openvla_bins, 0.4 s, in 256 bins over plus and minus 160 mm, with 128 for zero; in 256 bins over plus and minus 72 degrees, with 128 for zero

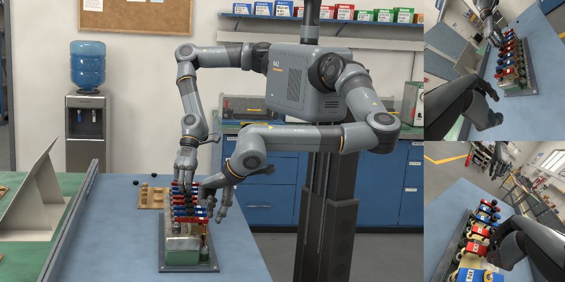R -81 155 1676, -5 97 23, -22 22 -95, 17, tips 16 31 123, 25 64 124, 6 64 123, -13 40 63. L 4 198 1346, -18 98 11, 66 21 -73, 13, tips 16 -26 123, 25 -67 125, 6 -43 74, -13 -40 67. Base. Camera 719, 5 -97 -23

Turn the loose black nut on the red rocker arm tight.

128 128 127 124 200 145 7 128 128 128 128 128 128 128 128 128 128 128 126 128 128 128 128 128 128 34 128 128 128 128 128 128 128 128 128 128 128 128 128 128 128
